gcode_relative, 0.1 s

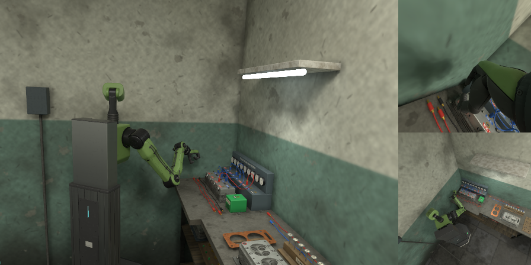R 586 -349 962, 32 -21 -92, 85 -36 38, 14, tips 17 27 106, 17 68 108, 6 43 74, -10 40 66. Base. Camera -1244 -980 1513, 94 31 -16, 32 -94 5

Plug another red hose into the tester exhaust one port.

G91 G1 X1.1 Y1.7 Z-13.6 A5.1 B0.0 C-3.9 S14.3
